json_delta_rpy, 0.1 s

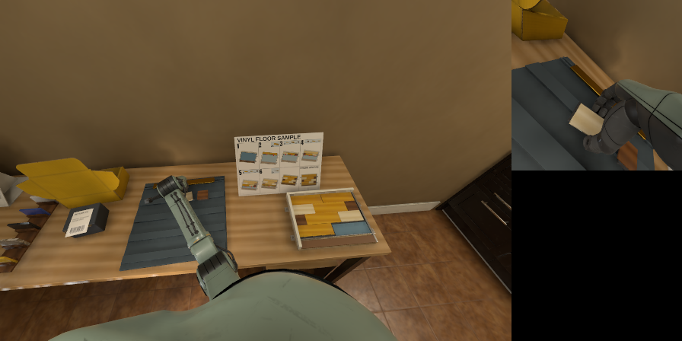R 442 572 892, 0 0 -100, 75 66 0, 54, tips 19 18 149, 31 91 150, 8 92 150, -13 48 80. Base. Head 23 49. Camera 102 30 1683, 61 26 -75, 39 -92 0

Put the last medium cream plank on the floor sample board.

{"arm": {"grip": 0.33, "thumb": {"thumb_x": 0.0, "thumb_y": 2.9, "thumb_z": -0.1}, "ring": {"ring_x": 0.0, "ring_y": 0.0, "ring_z": -1.0}}}
